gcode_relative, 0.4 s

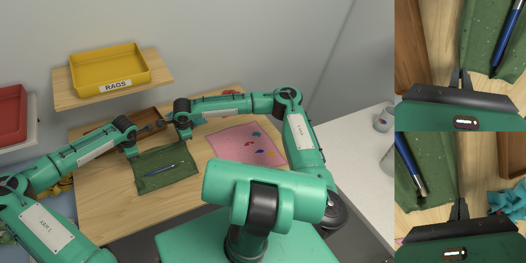R 629 -72 54, 16 0 -99, 99 0 16, 2. L 623 148 54, 15 0 -99, -99 0 -15, 7. Base. Camera -68 157 921, 61 -27 -74, -39 -92 1

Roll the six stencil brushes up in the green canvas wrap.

T1 G91 G1 X12.4 Y-0.8 Z-28.4 A-0.2 B5.3 C0.0 S0.0
T2 G91 G1 X12.2 Y-0.3 Z-27.6 A-0.1 B5.2 C0.0 S4.2
